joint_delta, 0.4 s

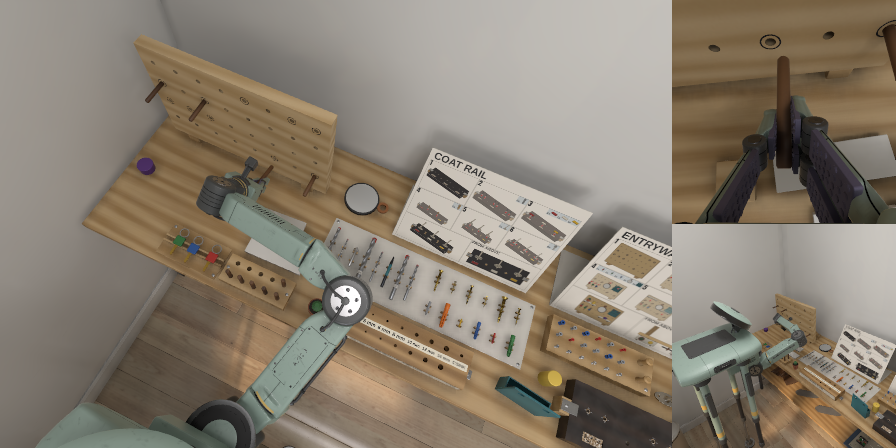R joints 24 110 -86 106 -108 83 91, 781 254 128, 62 2 -78, -6 -100 -7, 10. Torso joints 557. Base. Camera 358 -109 1100, 39 12 -92, 43 -90 7

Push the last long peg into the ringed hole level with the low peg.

R484479489505409503466490
